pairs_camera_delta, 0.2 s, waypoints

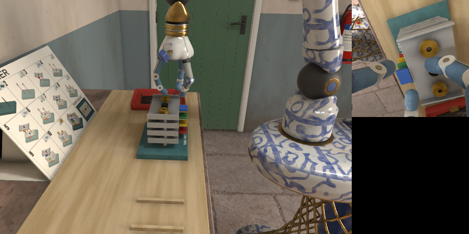R -1 -77 767, -2 89 45, -64 -36 68, 40, tips 0 -28 146, 27 12 146, -22 14 146. Base. Camera 487, 2 -89 -45

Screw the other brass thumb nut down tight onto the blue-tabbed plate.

position x=+52 y=-28 z=-10 rotation rx=+0.0 ry=+0.2 rz=-0.4 grip=+57 thumb thumb_x=+0 thumb_y=-31 thumb_z=+1 index index_x=+24 index_y=+17 index_z=+0 middle middle_x=-29 middle_y=+15 middle_z=+1 | base forward=+0 left=+0 turn_left=+0.0
